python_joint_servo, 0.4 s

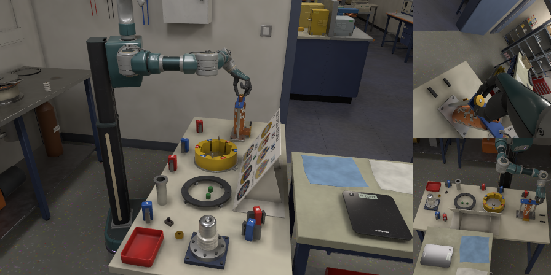R joints 91 18 -98 88 53 -84 77, 621 9 1021, -3 -18 -98, 100 -10 -1, 24, tips 15 27 125, 24 65 126, 6 67 126, -10 40 66, -22 39 59. Torso joints 751. Base. Camera 194 -1598 1601, 13 88 -46, 99 -14 0
arm.servo_j([1.595, 0.315, -1.703, 1.540, 0.931, -1.463, 1.338])
arm.gripper.move(0.024)
arm.move_thumb(0.015, 0.027, 0.125)
arm.move_index(0.024, 0.065, 0.126)
arm.move_middle(0.006, 0.067, 0.126)
arm.move_ring(-0.010, 0.040, 0.066)
arm.move_little(-0.022, 0.039, 0.059)
torso.move(0.751)
base.move(0.000, 0.000, 0.000)

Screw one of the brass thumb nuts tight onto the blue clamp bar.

arm.servo_j([1.595, 0.315, -1.703, 1.542, 0.932, -1.464, 1.339])
arm.gripper.move(0.006)
arm.move_thumb(0.017, 0.049, 0.117)
arm.move_index(0.022, 0.053, 0.122)
arm.move_middle(0.005, 0.055, 0.120)
arm.move_ring(-0.010, 0.040, 0.061)
arm.move_little(-0.021, 0.039, 0.056)
